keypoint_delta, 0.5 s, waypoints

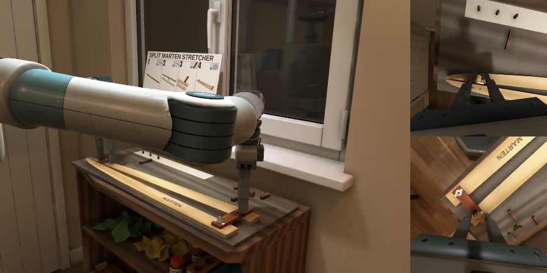R 103 400 843, 0 100 0, 5 0 100, 39. L -354 409 1232, 0 100 0, 90 0 -43, 39. Base. Camera 453, 0 25 97, 100 -1 0

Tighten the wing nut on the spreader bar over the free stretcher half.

R500500501557499531445499466 L500500500492501564509500436 B500500500
